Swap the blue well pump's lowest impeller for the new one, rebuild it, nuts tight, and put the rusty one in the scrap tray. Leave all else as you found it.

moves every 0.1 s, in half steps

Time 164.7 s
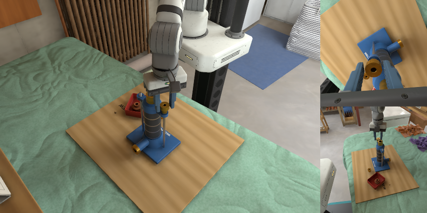C545 R504629377500600500410500457035e522516451

R500500500500396500500
R500500500500398500500
R500498500500398500500
R500498500500396500500
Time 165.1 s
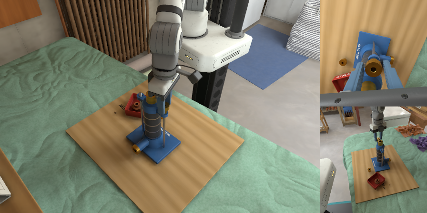C545 R504629377500600500466500406035e522516451

R500500500500404500500
R500500500500440500500
hold
hold
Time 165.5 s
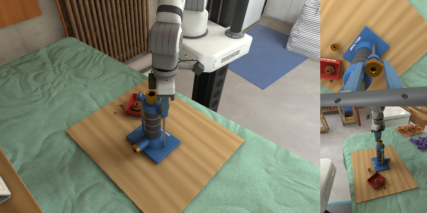C545 R504629377500600500502500400035e522516450

hold
R500500502500506500465
R500500502500518500500
R500500500500550500500
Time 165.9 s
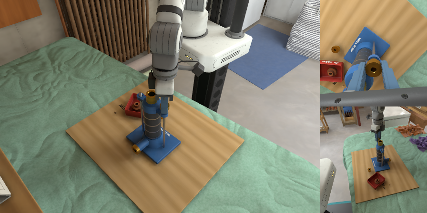C545 R504629377500600500491500400027e522516451

R500500500500584500500
R500500500500600500500
R500500500500604500500
R500500500500604500500
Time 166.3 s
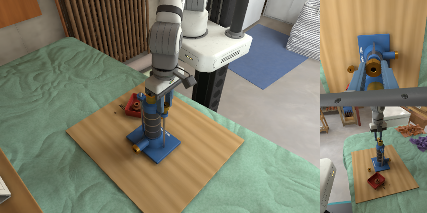C545 R504629377500600500426500433026e522516451

R500500500500602500500
R500500500500602500500
R500500500500604500500
R500500500502604500500
